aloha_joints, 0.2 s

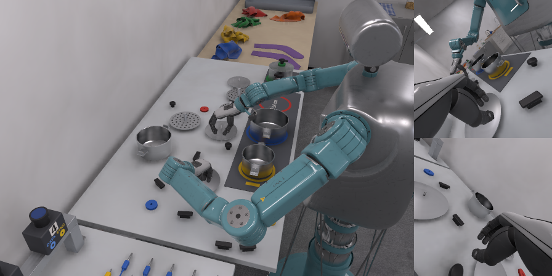R joints 59 27 -71 99 26 -63 49, 540 -43 939, 14 6 -99, 91 38 15, 22, tips 15 28 124, 21 66 125, 4 65 125. L joints 42 52 -43 87 110 -72 -76, 443 240 930, 0 -24 -97, -2 97 -24, 22, tips 15 -28 125, 22 -65 125, 4 -65 126. Torso joints 361. Base. Camera -31 1001 1796, 42 -68 -60, -86 -52 0
[0.732, 0.914, -0.748, 1.513, 1.915, -1.256, -1.328, 0.23, 0.015, -0.028, 0.125, 0.022, -0.065, 0.125, 0.004, -0.065, 0.126, 1.034, 0.465, -1.238, 1.726, 0.459, -1.096, 0.855, 0.23, 0.015, 0.028, 0.124, 0.021, 0.066, 0.125, 0.004, 0.065, 0.125, 0.361, 0.000, 0.000, 0.000]

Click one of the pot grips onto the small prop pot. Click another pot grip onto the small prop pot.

[0.674, 0.987, -0.708, 1.517, 1.912, -1.167, -1.275, 0.23, 0.015, -0.028, 0.125, 0.022, -0.065, 0.126, 0.004, -0.065, 0.126, 1.046, 0.317, -1.246, 1.549, 0.417, -1.064, 0.853, 0.23, 0.015, 0.028, 0.124, 0.021, 0.065, 0.125, 0.004, 0.065, 0.125, 0.361, 0.000, 0.000, 0.000]
